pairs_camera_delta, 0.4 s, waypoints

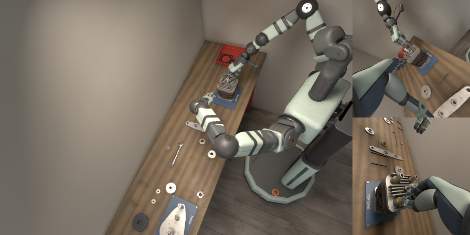R 348 -247 1418, 19 44 88, -95 30 6, 6, tips 13 29 105, 18 49 107, 3 46 105, -10 41 102. L 179 -52 1291, 18 43 88, -43 84 -33, 81, tips 12 29 92, 18 -108 92, 3 -108 93, -11 -109 90. Base. Camera 1393, -18 -44 -88

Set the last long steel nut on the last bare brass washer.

R: position x=-1 y=+0 z=-1 rotation rx=+0.0 ry=-0.1 rz=+0.0 grip=+3 thumb thumb_x=+0 thumb_y=-1 thumb_z=+0 index index_x=+0 index_y=+1 index_z=+0 middle middle_x=+0 middle_y=+1 middle_z=+0 ring ring_x=+0 ring_y=+2 ring_z=+0 | L: position x=+0 y=+0 z=+0 thumb thumb_x=+0 thumb_y=-1 thumb_z=+1 index index_x=+0 index_y=+0 index_z=+0 middle middle_x=+0 middle_y=+0 middle_z=+0 ring ring_x=+0 ring_y=+0 ring_z=+0 | base forward=+0 left=+0 turn_left=+0.0
